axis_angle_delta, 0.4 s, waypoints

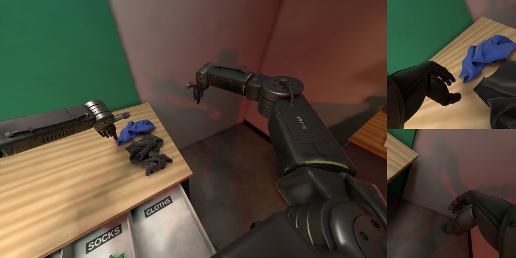R 707 -326 312, 0 0 -100, 98 -21 0, 35, tips 12 16 104, 17 63 105, 3 63 106, -10 64 102, -23 66 92. L 650 114 267, 0 0 -100, -95 -32 0, 27, tips 13 -20 104, 18 -59 105, 3 -59 105, -11 -59 102, -23 -62 92. Base. Head -25 42. Camera 131 -36 680, 67 -31 -67, -42 -91 0

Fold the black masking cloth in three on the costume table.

right position: 0.0 0.0 0.0; rotation: -0.08 -1.00 0.05 0.1; gripper: 3.5; thumb: 0.1 0.0 0.0; index: 0.0 0.0 0.0; ring: 0.0 0.0 0.0; little: 0.0 0.0 0.0
left position: 1.0 -3.7 -6.4; rotation: 0.00 0.03 1.00 2.4; gripper: 2.7; thumb: 0.0 0.0 0.0; index: 0.0 -0.1 0.0; middle: 0.0 0.0 0.0; ring: 0.0 0.0 0.0; little: 0.0 0.0 0.0
base: 0.0 0.0 0.0
head: 0.2 0.0
